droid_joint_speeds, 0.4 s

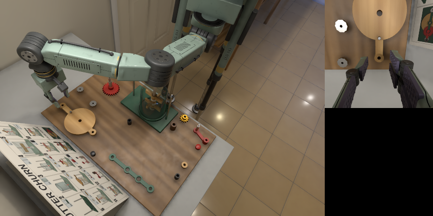R joints 8 104 90 66 -103 -96 33, 696 -417 103, -1 1 -100, 95 -30 -1, 41. Torso joints 619. Base. Camera 1025 50 807, -54 -11 -84, -36 93 11

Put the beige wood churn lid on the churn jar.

[0.02, -0.02, 0.01, -0.02, 0.01, 0.01, 0.01, 0.66, 0.000, 0.000, 0.000, 0.000]
